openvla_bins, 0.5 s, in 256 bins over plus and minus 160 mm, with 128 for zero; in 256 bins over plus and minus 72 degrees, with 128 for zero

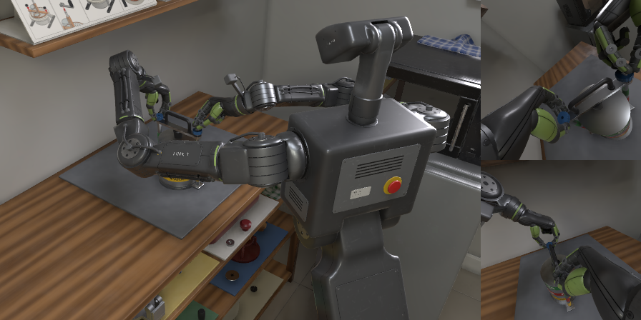R -122 -100 1386, -70 69 17, -35 -54 76, 0, tips 16 41 124, 24 50 125, 6 48 123, -10 42 61, -21 41 55. L -251 -139 1467, -5 82 56, -58 44 -69, 17, tips 15 -29 124, 25 -61 125, 5 -61 125, -10 -41 57, -22 -41 51. Base. Camera 933, 5 -83 -56

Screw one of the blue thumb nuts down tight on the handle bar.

128 128 128 128 128 128 1 128 128 128 128 128 128 128 128 128 128 128 128 128 128 128 128 128 128 128 129 128 25 126 156 139 131 114 133 128 114 134 128 128 128 128 128 128 128 128 128
